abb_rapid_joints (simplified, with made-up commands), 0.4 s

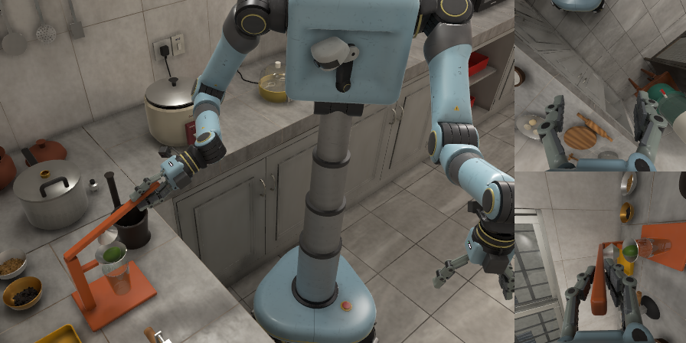R joints -20 28 122 -40 -70 -19, 392 -503 292, 60 -73 -32, -23 23 -95, 16. L joints 53 0 62 0 -115 0, 612 242 334, 0 0 -100, 0 100 0, 104. Torso joints 640. Camera 1198 -108 1084, -76 -8 -64, -10 99 -1
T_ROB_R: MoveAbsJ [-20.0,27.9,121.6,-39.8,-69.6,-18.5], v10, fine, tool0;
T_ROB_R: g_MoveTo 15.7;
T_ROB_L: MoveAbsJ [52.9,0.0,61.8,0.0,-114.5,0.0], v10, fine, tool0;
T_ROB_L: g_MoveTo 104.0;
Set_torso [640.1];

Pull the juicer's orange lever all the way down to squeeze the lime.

T_ROB_R: MoveAbsJ [-20.9,15.7,104.3,-74.8,-54.4,4.6], v400, fine, tool0;
T_ROB_R: g_MoveTo 7.9;
T_ROB_L: MoveAbsJ [53.0,-0.2,61.4,-0.2,-114.4,0.0], v10, fine, tool0;
